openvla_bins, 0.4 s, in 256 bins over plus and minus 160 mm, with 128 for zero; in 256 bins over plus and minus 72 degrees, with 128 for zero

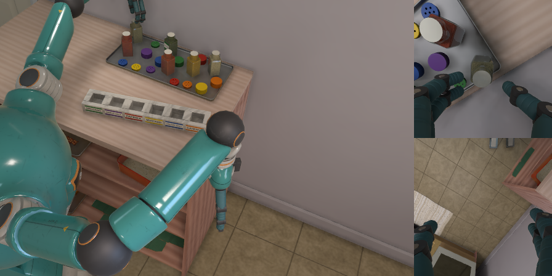R 15 136 937, -8 65 76, -20 -76 62, 126, tips 0 -75 146, 12 74 147, -12 74 147. L -289 -498 1634, -8 64 76, -48 -70 53, 54, tips 0 36 145, 12 -35 147, -12 -35 147. Base. Camera 1947, 8 -65 -76

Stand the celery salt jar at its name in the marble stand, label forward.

128 128 128 128 128 128 255 128 128 128 128 128 128 128 128 128 125 152 154 128 129 129 111 128 128 128 128 128 128 128 128 128 128 128 128
